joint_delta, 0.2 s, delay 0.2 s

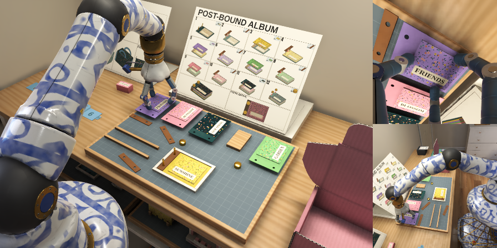R joints -15 58 8 62 -8 59 24, 629 199 52, 1 0 -100, 100 -1 1, 68, tips 0 -43 147, 36 20 147, -37 21 147. Torso joints 530. Base. Camera -47 -367 658, 65 43 -63, 55 -83 0

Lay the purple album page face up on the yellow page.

R500500500498500503500481t500508499i491495498m510495498 B500500500
